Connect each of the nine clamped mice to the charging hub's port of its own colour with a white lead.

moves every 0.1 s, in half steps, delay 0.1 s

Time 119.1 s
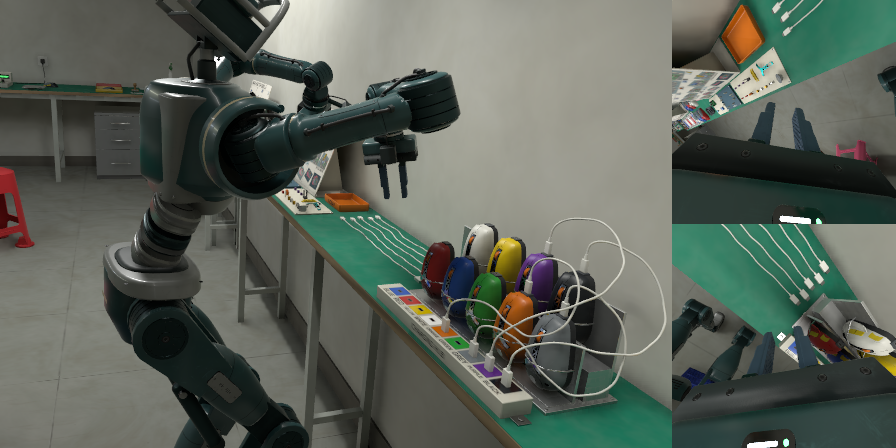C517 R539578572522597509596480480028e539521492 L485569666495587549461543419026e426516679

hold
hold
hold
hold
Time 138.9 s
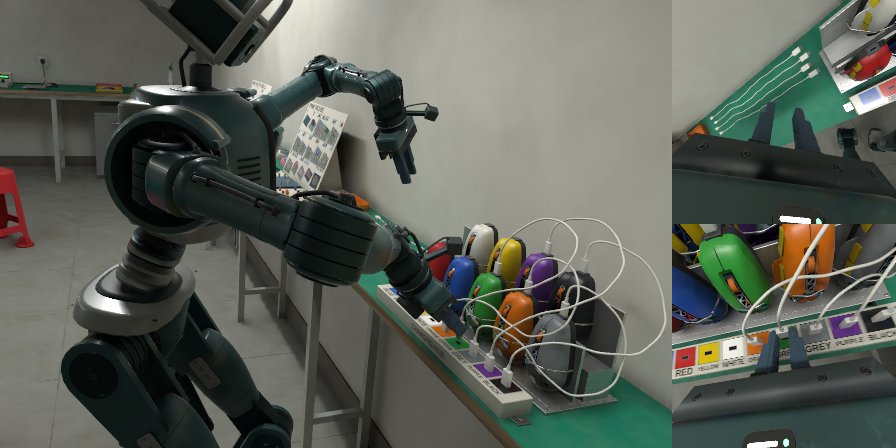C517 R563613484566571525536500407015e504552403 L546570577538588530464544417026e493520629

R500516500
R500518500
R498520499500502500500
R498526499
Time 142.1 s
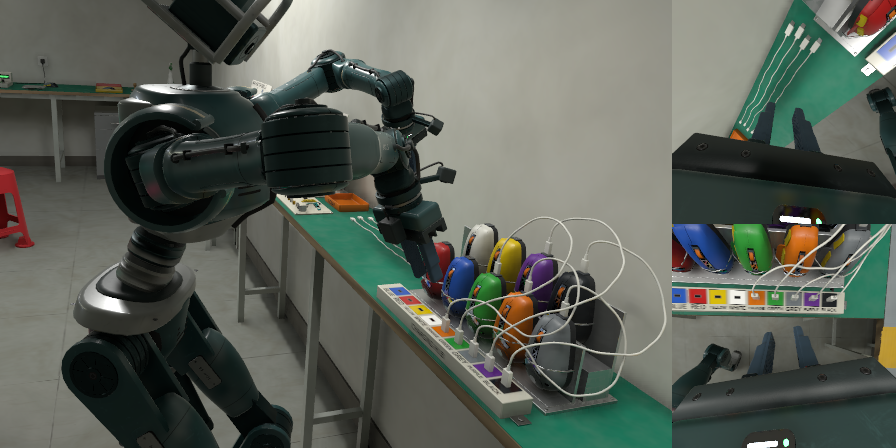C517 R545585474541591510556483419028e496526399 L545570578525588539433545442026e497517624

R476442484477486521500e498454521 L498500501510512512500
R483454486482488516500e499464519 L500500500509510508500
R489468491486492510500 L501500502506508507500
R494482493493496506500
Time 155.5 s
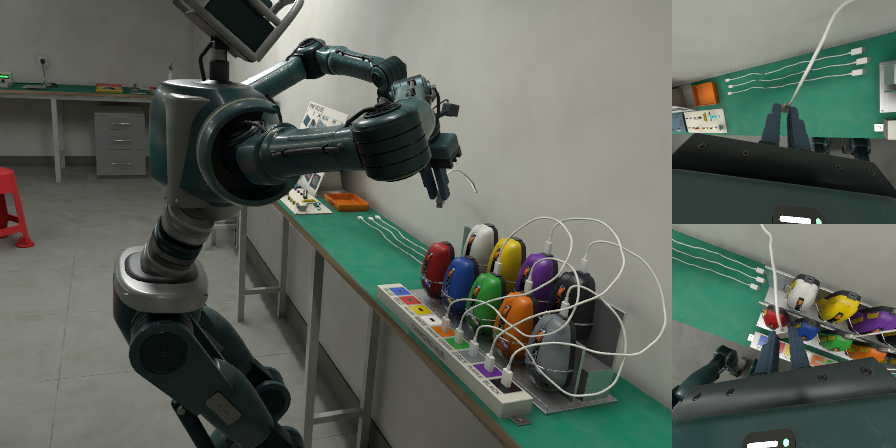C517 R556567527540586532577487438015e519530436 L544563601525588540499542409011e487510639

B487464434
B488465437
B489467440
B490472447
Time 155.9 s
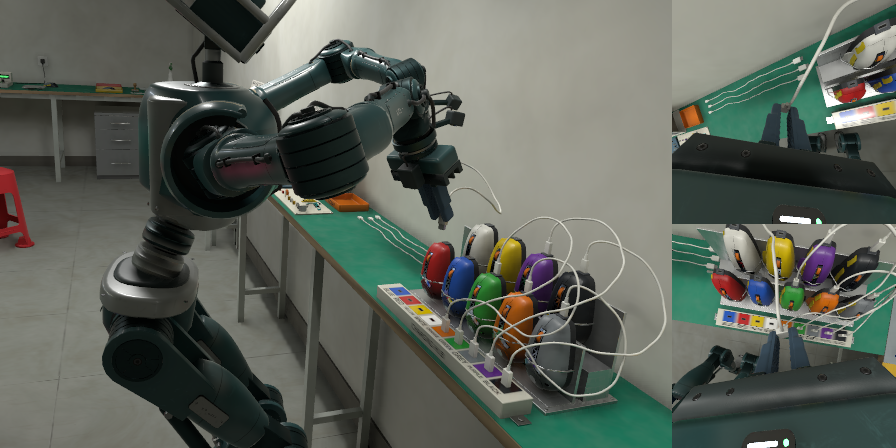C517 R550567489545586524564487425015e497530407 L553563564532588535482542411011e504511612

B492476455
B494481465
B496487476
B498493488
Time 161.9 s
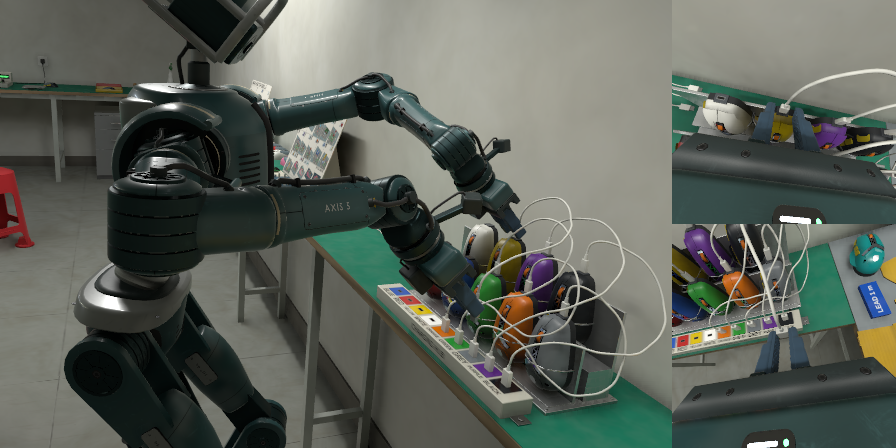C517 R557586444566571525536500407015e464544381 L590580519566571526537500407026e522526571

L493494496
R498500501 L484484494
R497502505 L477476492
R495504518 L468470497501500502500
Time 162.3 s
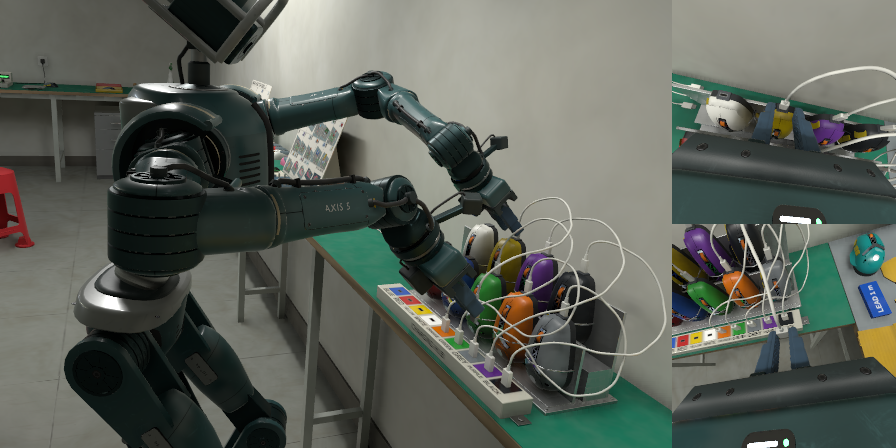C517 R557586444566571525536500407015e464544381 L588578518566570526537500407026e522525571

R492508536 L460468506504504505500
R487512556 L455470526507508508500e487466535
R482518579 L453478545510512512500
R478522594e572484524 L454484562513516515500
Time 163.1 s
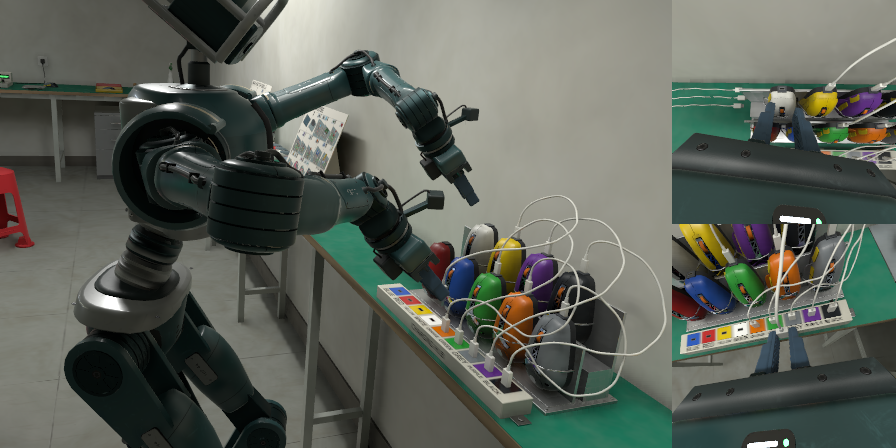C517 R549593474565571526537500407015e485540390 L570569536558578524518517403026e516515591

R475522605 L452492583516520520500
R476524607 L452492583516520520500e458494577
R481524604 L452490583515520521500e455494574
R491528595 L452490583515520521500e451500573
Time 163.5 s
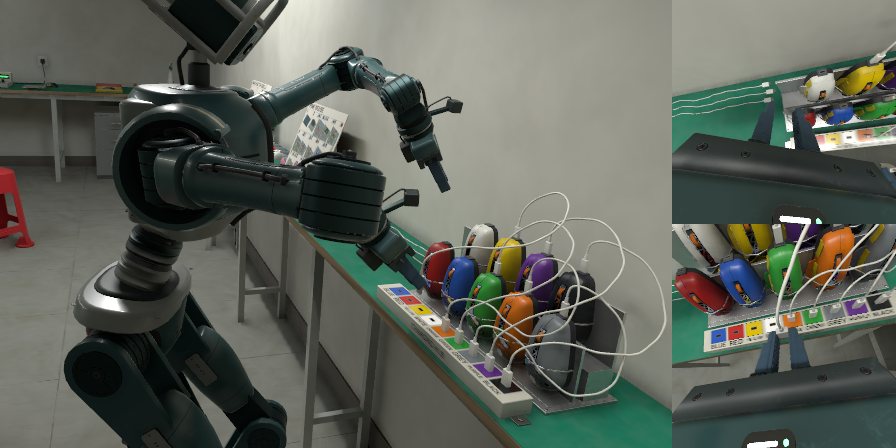C517 R544598496566571526536500407015e506541407 L560567553551582525501529404026e507514608

R504534584 L450490584516522520500e448506570
R520538567 L452490583516522520500e447512566
R529540550 L452490585516520520500e444514563
R529538533 L455490580514518519500e446518556
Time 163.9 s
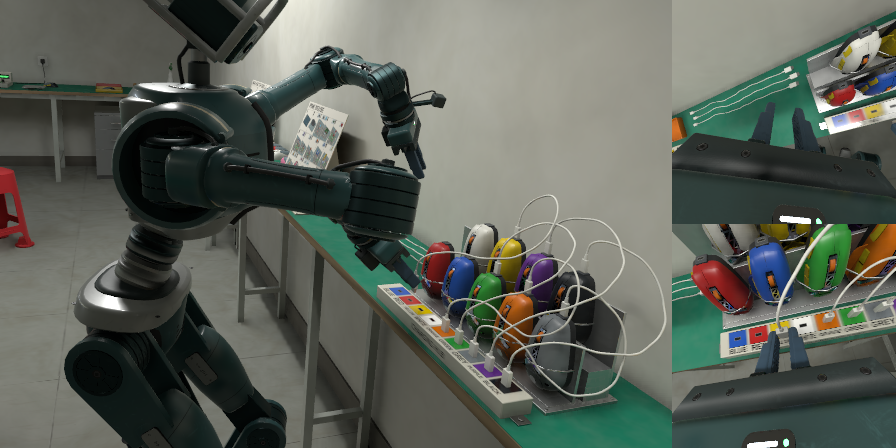C517 R546605513566571526536500407015e519546426 L549565570543586527481537409026e496515622

R522532517 L460490568513516517500e451516546
R513526509 L468492553510514514500e462512532
R507518502 L479496535507510510500
R502510501 L488498522
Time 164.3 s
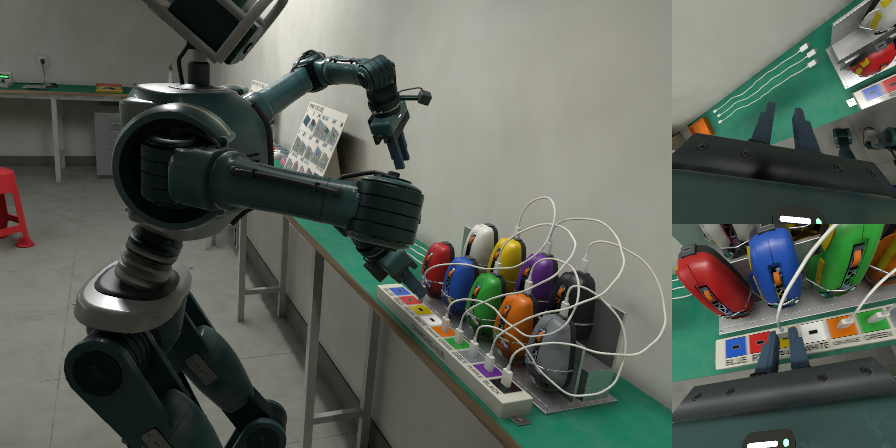C517 R550611516566571526536500407015e521551431 L541563583536588529467542415026e486518632

hold
hold
hold
hold
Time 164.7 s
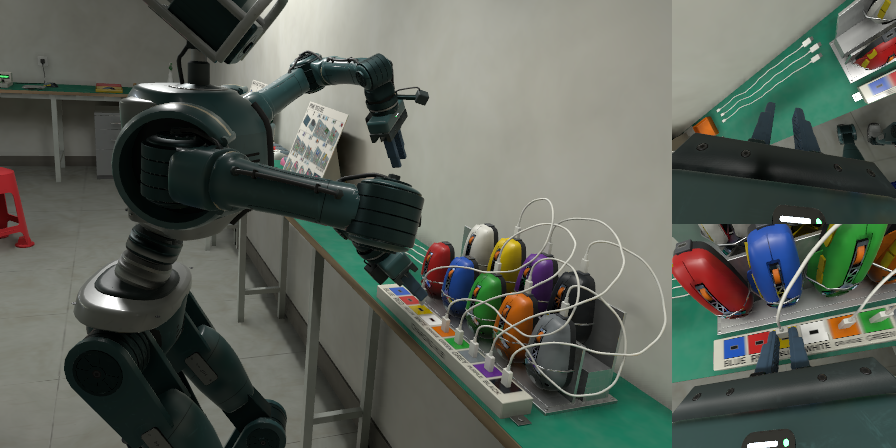C517 R550612516566571526536500407015e521552431 L540563585535589530465542416026e484519634

R500502500
hold
R501508502
R501510504499502498500
R501514502
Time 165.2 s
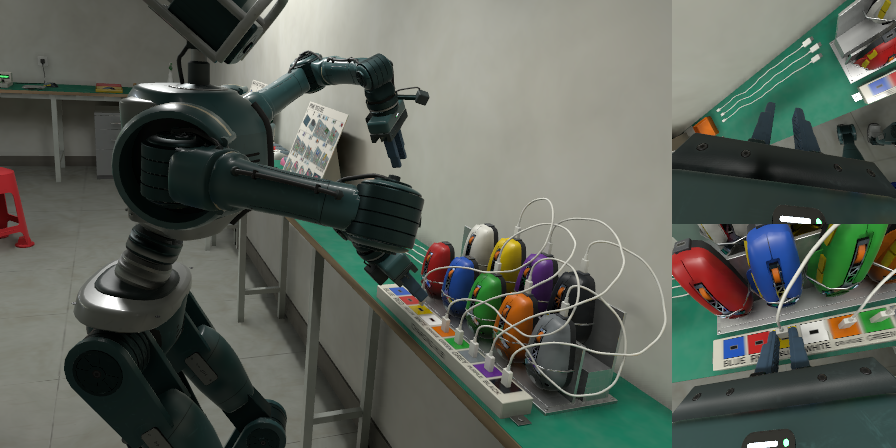C517 R550613517566571526536500407015e521552431 L540563585535589530465542416026e484519634

R502514499
R499518498
R500518500
R498520499
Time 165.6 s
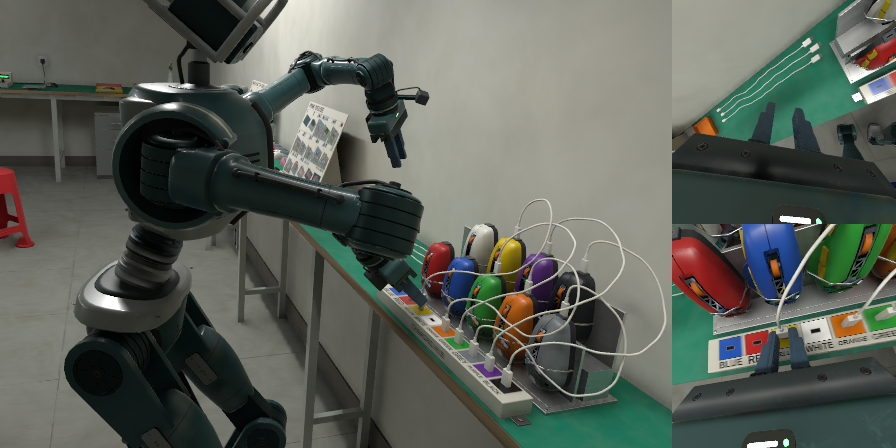C517 R550616517567570525536500407015e521554432 L540563585535589530465542416026e484519634

R498524499
R498524499
R498524499
R498512499499500504500
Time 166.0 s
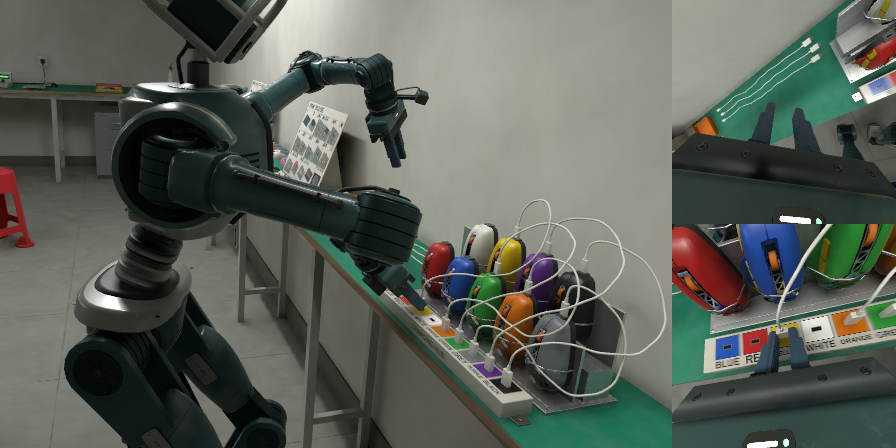C517 R550618517568569526536500407015e521556432 L540563585535589530465542416026e484519634

R499506498
R500500500
R500496500
hold
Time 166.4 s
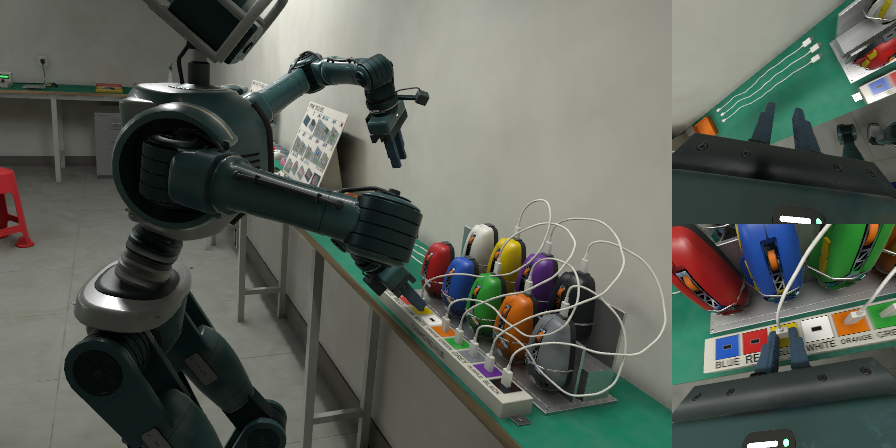C517 R550617517567570526536500407015e521556432 L540563585535589530465542416026e484519634

hold
R500496500500500500513
hold
hold
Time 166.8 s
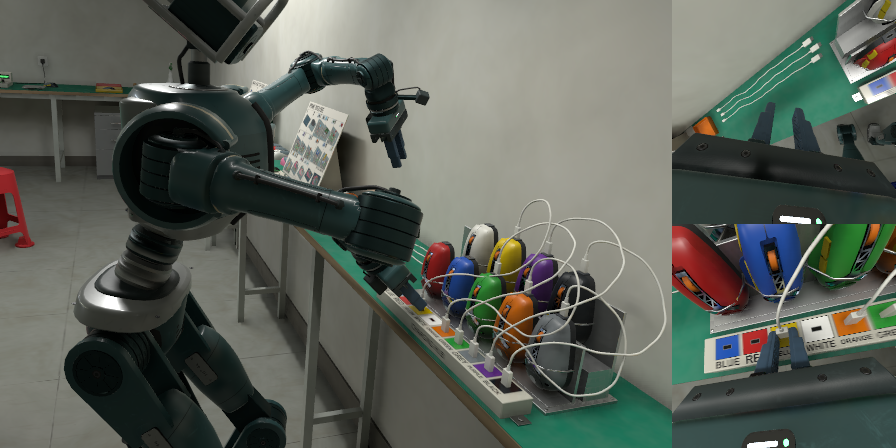C517 R550617517566570526536500407019e521556432 L540563585535589530465542416026e484519634

hold
R498500499 L500500500502502501500
R493494498
R488486495 L500500500503504503500
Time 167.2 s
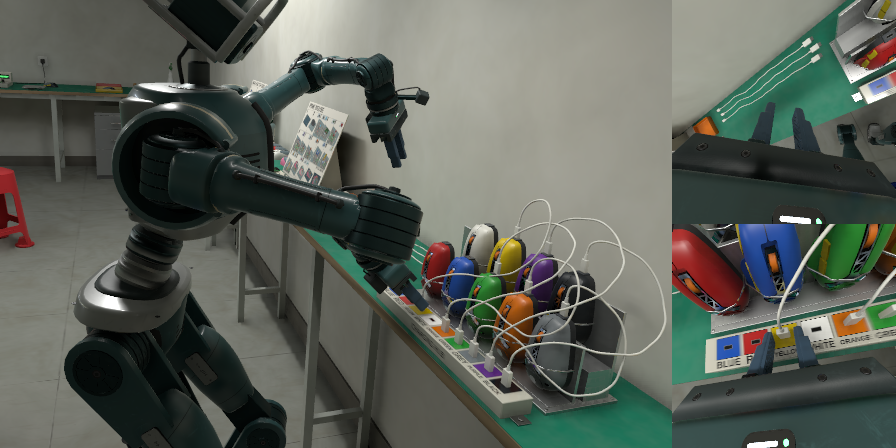C517 R550617517566570525536500407028e521556432 L540563585535589530465542417026e484519634

R480476489e498480494 L501500502504506507500
R472464483498498501500 L499500502507510510500
R470452476493496504500 L498500501510512512500
R471442465488494510500 L498500501510514514500
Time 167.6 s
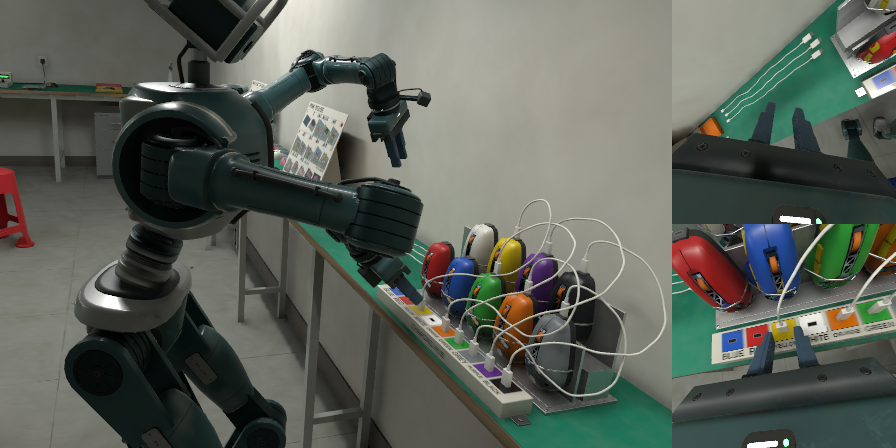C517 R546612515566570526536500407028e520552430 L540563586533589531459543420026e485518633

R480432454483490513500 L498500501510516514500
R488428445478486517500e470418448 L498500501510516514500
R492424440475484520500e462416449 L496500501512516513500
R496420437473482523500e455420455 L499500502512516513500
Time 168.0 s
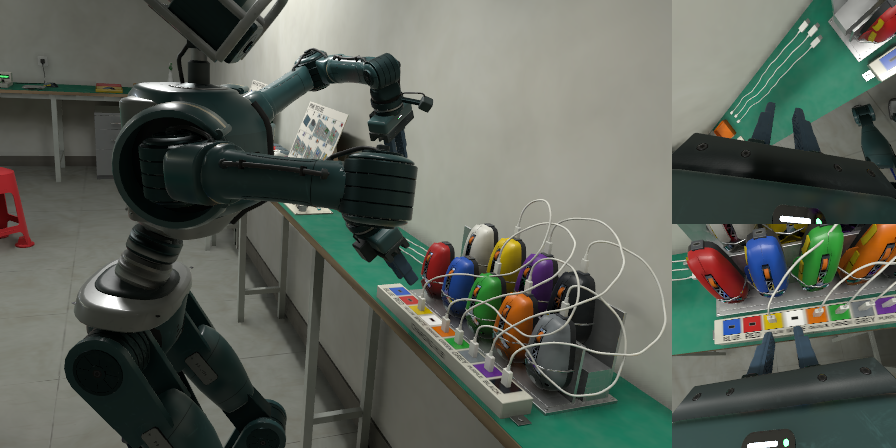C517 R542601507560577522541494409028e516539421 L540563586528590534448544427026e487517631

R498420436473482523500 L499500502510516514500
R498420436473482523500 L499500502510514514500
R495418435471482523500 L498500501513514515500e506480486
R495418435473482523500 L498500501512514513500e501472483
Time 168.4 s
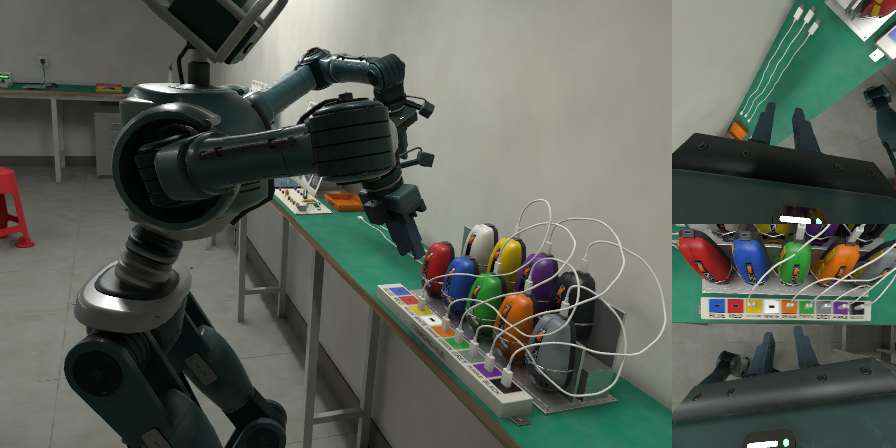C517 R541582493544589512555484418028e507525412 L539563586523589539435544438026e489516629

R497426440475484520500 L499498502510514512500
R498438451478486517500 L499500502507512510500
R500454465483490513500 L501500502507508508500
R499470475490494509500 L500500500504506505500
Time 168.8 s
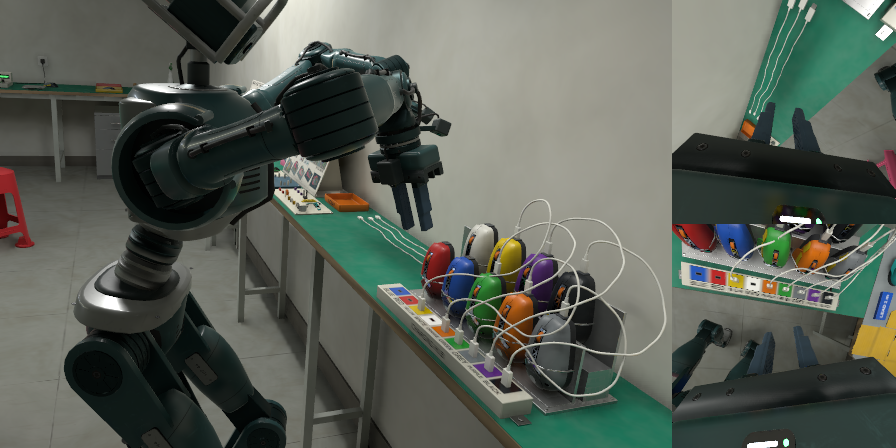C517 R540567481531595500567479429028e501519409 L539563586519588543425541448026e490513627

R500486485
hold
hold
R500500500
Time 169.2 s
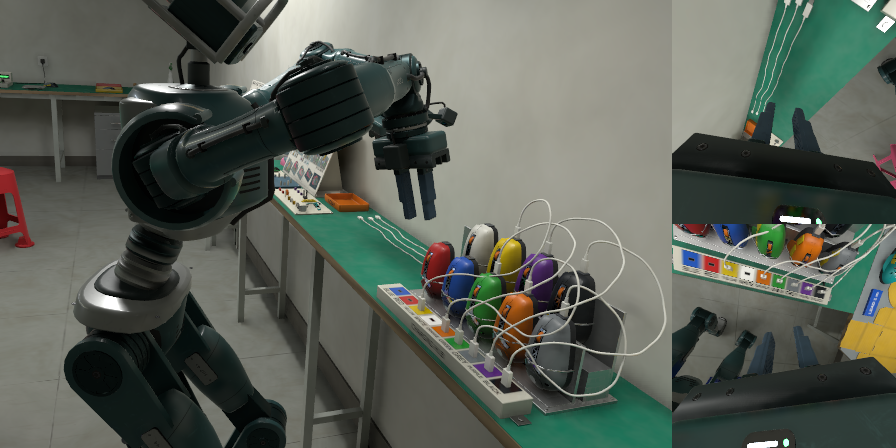C517 R540563477527596497570478432028e500517409 L539563586518588544423540451026e490513626

B500501501
B501503505
B503508513
B506515523
B508521532
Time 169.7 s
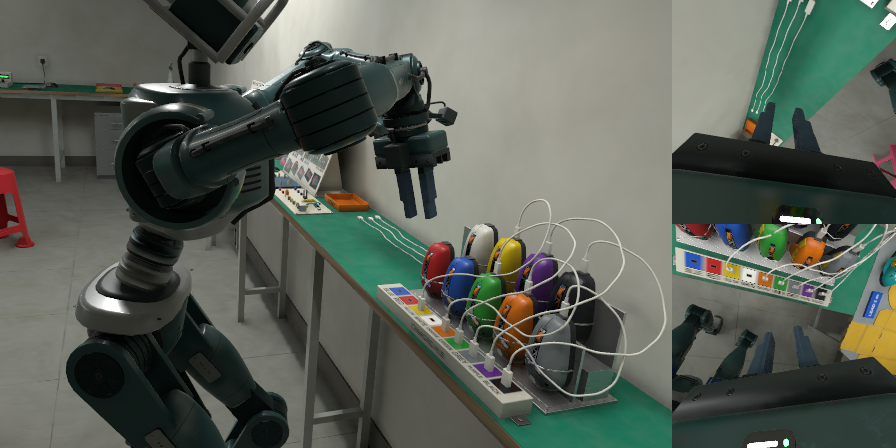C517 R540563480527596497571478433028e502517411 L538562589517588545424540450026e489513628

R501500504 B509526540
B510530546
B511534551
B512537556
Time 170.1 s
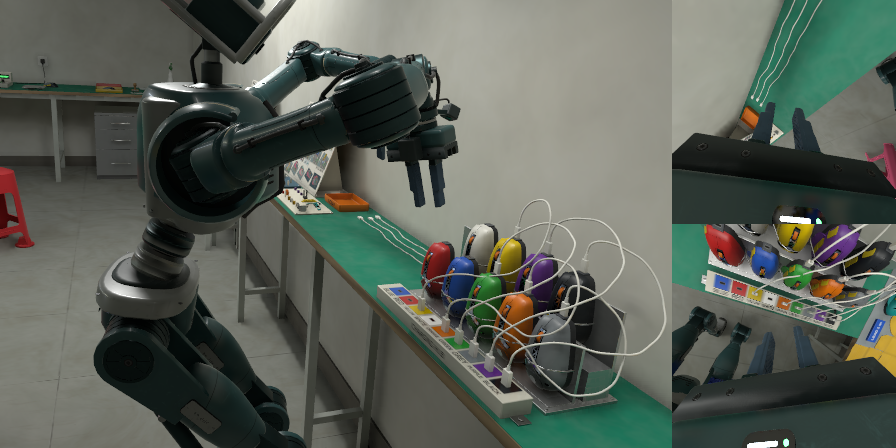C517 R547563502527596500577478441028e517517429 L533563610512588546430540442026e479513644

B512538558
B512538559
B512537556
B511535553
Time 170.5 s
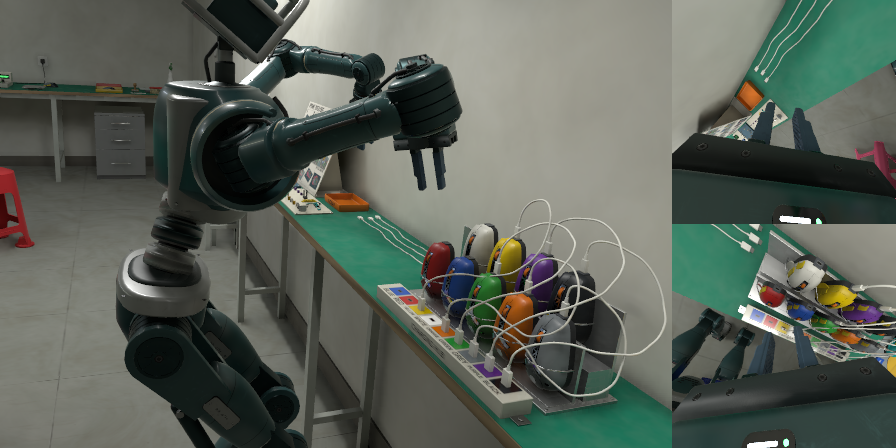C517 R552563537527596505586478454028e534517460 L520563641504588547440540431026e462513665

B511532549
B509527543
B508523536
B506517527
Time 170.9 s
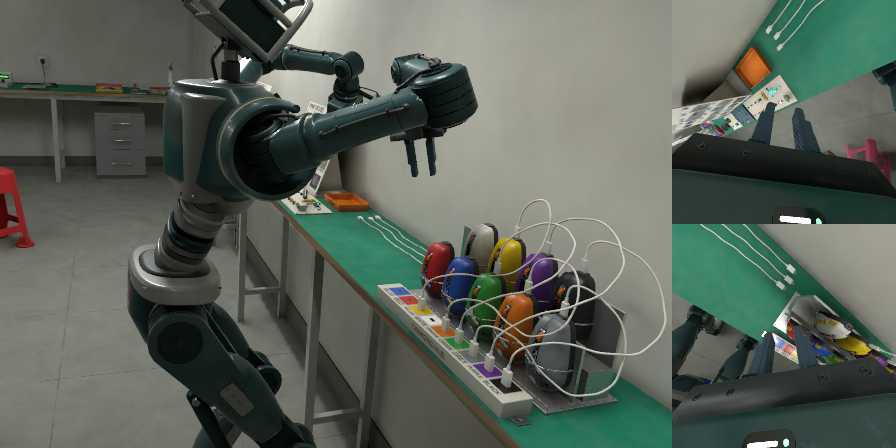C517 R552563564526596508591478466028e545517488 L507563663498588547450540424026e444513681

B504511517
B502505508
hold
hold
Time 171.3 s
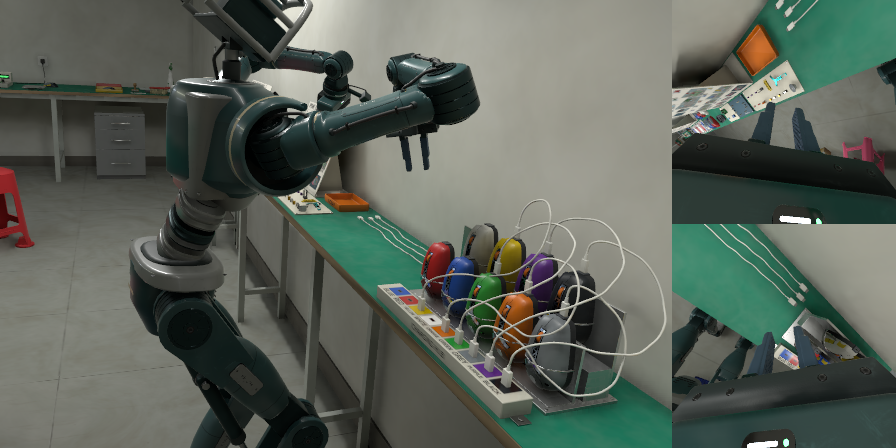C517 R550563579525596510594478472028e548517500 L498563675495588547455540420026e436513687

L500500500501500502500
hold
hold
hold
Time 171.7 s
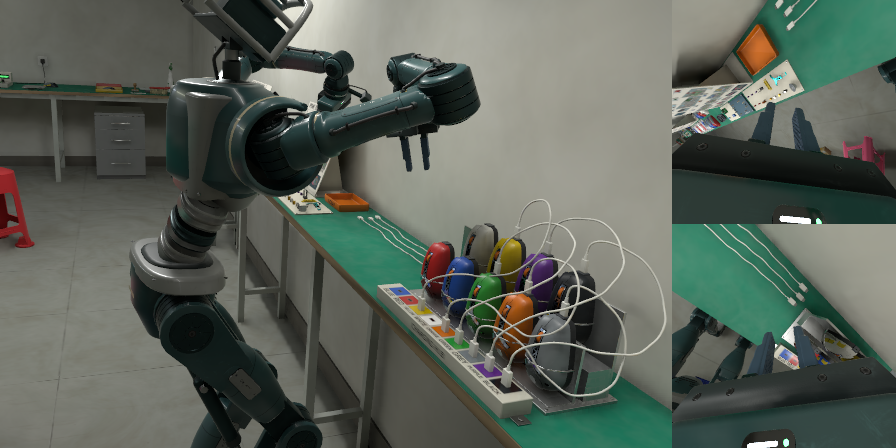C517 R550563578525596510594478472028e548517499 L499563674494588547455540420026e437512686

R502506501496498501495 L504508501501502502495
R505516503492496502500 L509516503502506506500
R509530503486492502500 L517530509501510510500
R512540505480488504500 L524542512502512514500
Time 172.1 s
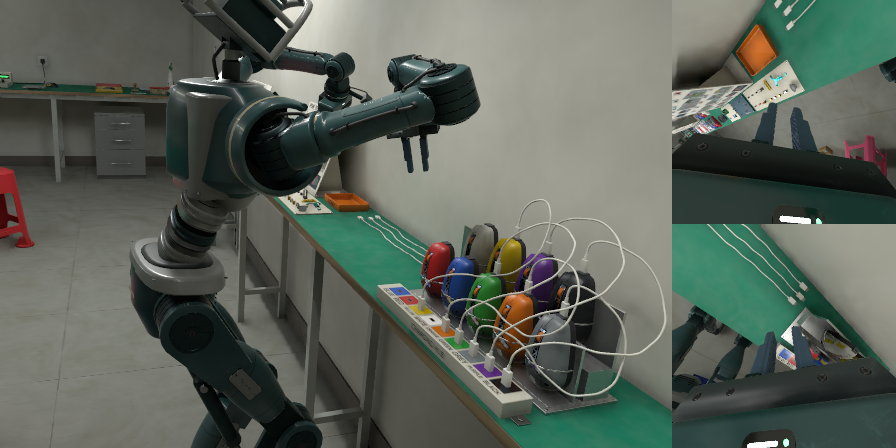C517 R551564579525597508594478474023e549518501 L499564675494588548454540421021e438513686

R517550508472486504500 L531554514503516518500
R519556509468484505500 L536560514504518522500
R519560509468482505500 L539564518504520522500
R521562506468482505500 L539566518504520522500e556518485
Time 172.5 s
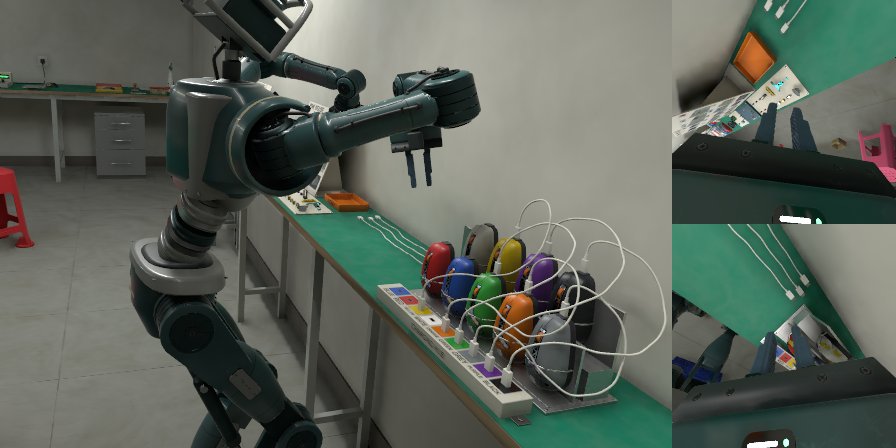C517 R554575580522597492597477487023e551520510 L505574677487585551440534428021e447516686

R521560506468484505500e506518563 L538564516504520522500
R521560508466484506500e503518568 L538564516504520522500
R522558510468482505500 L539564518504520522500
R522558510468482505500 L539564518504520520500
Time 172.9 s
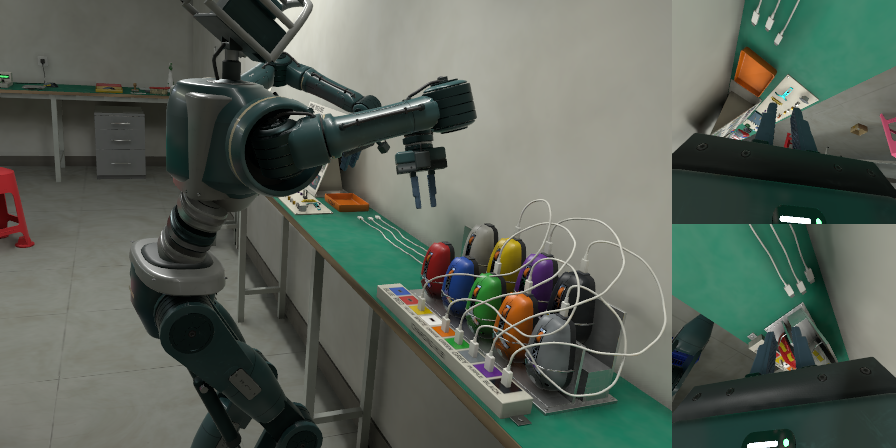C517 R559587582520594472598481504023e553524524 L513588681481581555425525438021e459521683

R521556508468482505500 L539562518504520520500
R521556508468484505500 L539562518504520522500
R521556508470484505500 L536562516504520520500
R521558506470484505500 L532560518503518518500
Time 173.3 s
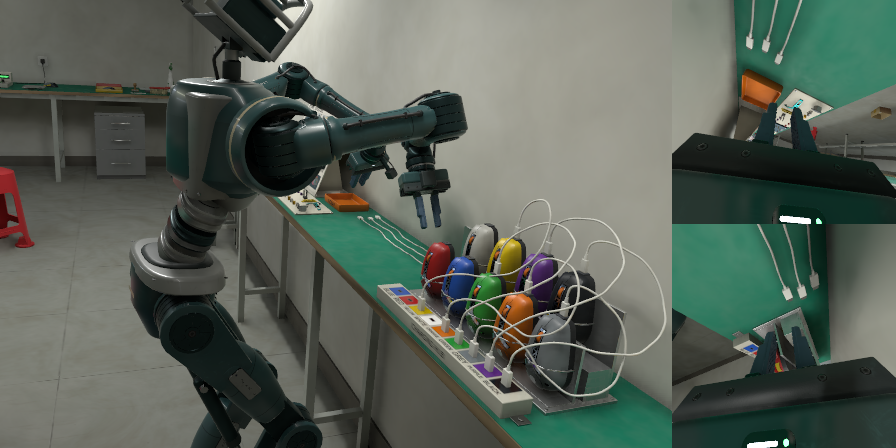C517 R563599584521586453597488520023e552532538 L521602685477577560414513450021e470528678

R520558503472484504500 L522558518505516515500e533530478
R516556497476486505500 L511554517504512513500e525532484
R512552490482490503500 L505548515503510510500e510538497
R509544487488492502500 L500538513502506506500e500542506
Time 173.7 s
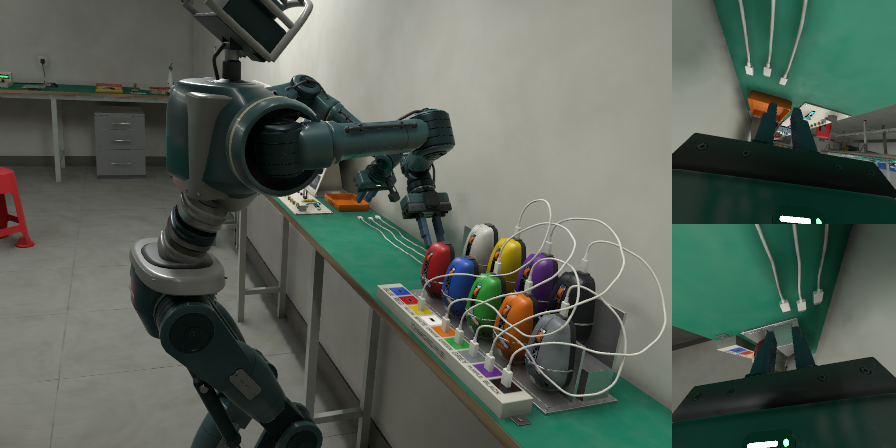C517 R567612584524575439595497532023e549541549 L526614688474572565408503460021e478536674

R505534490492494500500 L497528509501504502500
R504522493 L498516507501502502500
R501510498498498501500 L499508504
hold
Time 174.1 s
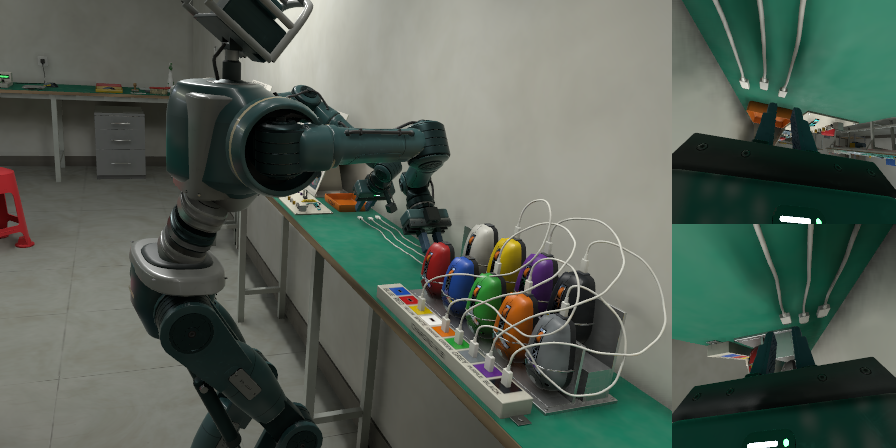C517 R569619582526571435593500537023e549547551 L525620690474571566407500463021e478542675

R500500500
hold
hold
hold
hold
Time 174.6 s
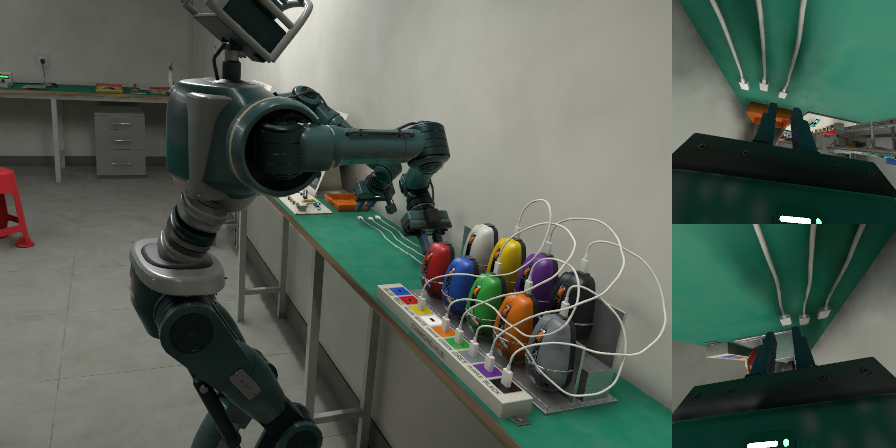C517 R569619582526571435593500537023e549547551 L525621691474571566407500463021e478543675

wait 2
R503504495500502500500 L501504502
R505506490 L500508506500502500500
R508512485 L500516513
R509516483500502500500e503502495 L498520515
R510520485 L498522515
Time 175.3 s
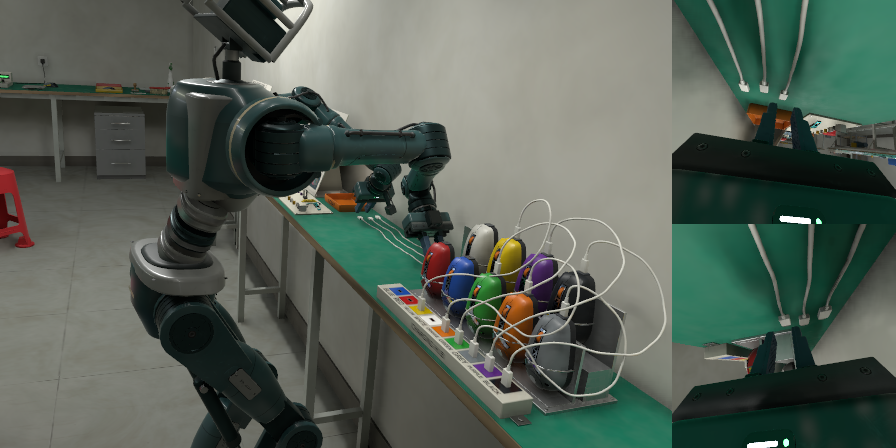C517 R570620580525571434593500536023e549547550 L525622692475571566407500464021e478544675

R507518488 L499520511
R503518491 L500518506
R503516495 L499516502
R501512498 L499512502e495516506
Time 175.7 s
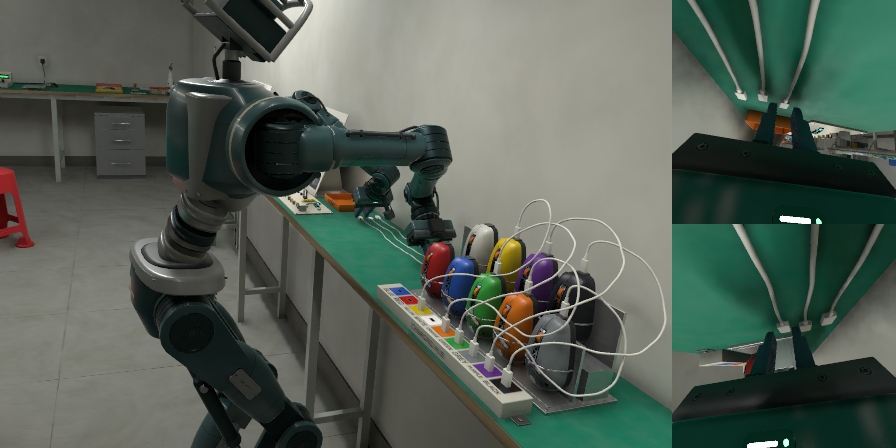C517 R571624577525571434594500535023e550549549 L525626694474571566407500464021e478546675

R500508500e498506501 L501508502e492518509
R500504500e499502504
hold
R500504500500500500500
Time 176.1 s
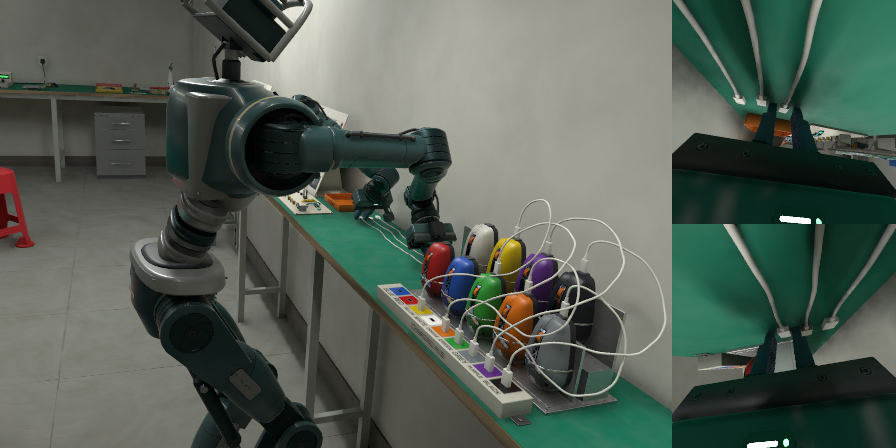C517 R572626577525571434594500535023e550550549 L525628694474570566407500464021e477549676

R500504500500500500477 L501504502498502501479
hold
L501504502499500498500
hold
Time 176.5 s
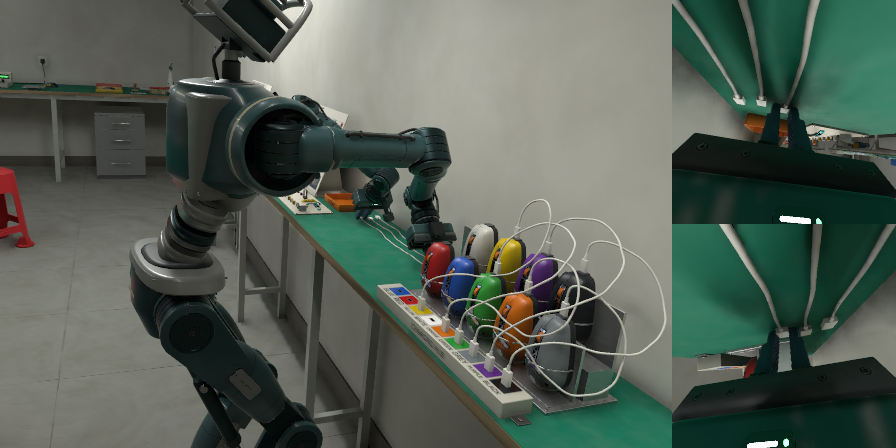C517 R572626577526571434594499535015e550550549 L525628694474571566406499465012e477549676

L501504502
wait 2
R498496501 L500496500
R496488501 L499488498499500498500
R495472504504502499500 L498472494499498496500
